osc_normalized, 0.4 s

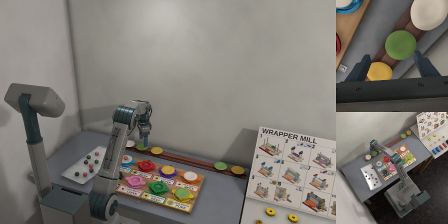R 640 67 81, -1 -1 -100, 76 65 -1, 81. Base. Camera -743 -559 1071, 84 29 -46, 34 -94 3

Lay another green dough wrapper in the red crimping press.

[0.058, 0.069, -0.084, 0.000, 0.000, 0.000, -0.48, 0.000, 0.000, 0.000]
